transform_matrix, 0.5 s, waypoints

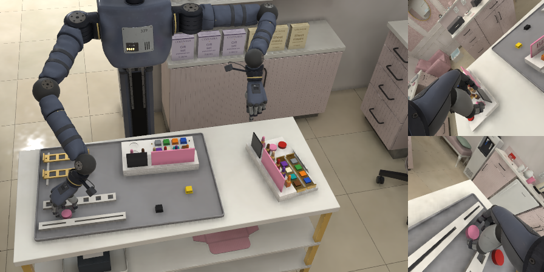R 672 -348 24, 0 0 -100, 29 -96 0, 21, tips 15 21 124, 15 71 126, 7 44 74, -9 40 66, -21 39 59. L 460 390 197, 1 0 -100, -100 10 -1, 21, tips 15 -22 124, 15 -72 125, 6 -44 74, -10 -40 66, -21 -39 60. Base. Camera 1764 -155 1468, -68 19 -71, 22 97 5
right matrix: 0.957 0.290 -0.004 0.672 0.290 -0.957 0.002 -0.348 -0.003 -0.003 -1.000 0.024; gripper: 0.021; thumb: 0.015 0.021 0.124; index: 0.015 0.071 0.126; middle: 0.007 0.044 0.074; ring: -0.009 0.040 0.066; little: -0.021 0.039 0.059
left matrix: -0.100 -0.995 0.005 0.460 -0.995 0.100 -0.001 0.390 0.000 -0.005 -1.000 0.197; gripper: 0.021; thumb: 0.015 -0.022 0.124; index: 0.015 -0.072 0.125; middle: 0.006 -0.044 0.074; ring: -0.010 -0.040 0.066; little: -0.021 -0.039 0.060
base: 0.000 0.000 0.000

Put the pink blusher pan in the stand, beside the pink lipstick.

right matrix: 0.957 0.290 -0.003 0.669 0.290 -0.957 0.002 -0.344 -0.002 -0.003 -1.000 0.039; gripper: 0.004; thumb: 0.016 0.034 0.121; index: 0.017 0.057 0.123; middle: 0.007 0.044 0.071; ring: -0.010 0.040 0.063; little: -0.021 0.039 0.056
left matrix: -0.100 -0.995 0.005 0.460 -0.995 0.100 -0.001 0.390 0.000 -0.005 -1.000 0.198; index: 0.015 -0.071 0.125; ring: -0.010 -0.040 0.065
